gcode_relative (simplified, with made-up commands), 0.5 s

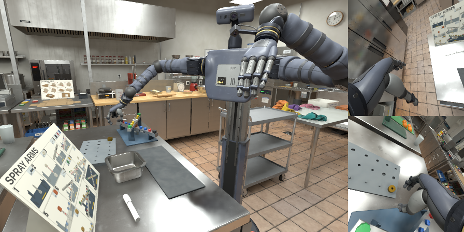R 379 -629 1028, -1 1 -100, 61 -79 -1, 48, tips 15 15 124, 24 78 125, 6 79 126, -10 41 66, -21 39 59. L 563 237 1328, 0 0 -100, -100 0 0, 96, tips 15 12 123, 21 -106 124, 4 -106 125, -13 -107 122, -28 -104 102. Base. Camera 1100 383 1392, -77 -58 -26, -60 80 1

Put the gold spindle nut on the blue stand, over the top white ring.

T1 G91 G1 X23.3 Y-2.6 Z-50.1 A-0.2 B0.3 C2.3 S39.8
T1 M100 (thumb) 0.1 5.1 -0.5
T1 M100 (index) 0.0 -2.7 -0.5
T1 M100 (middle) 0.0 -4.9 -0.5
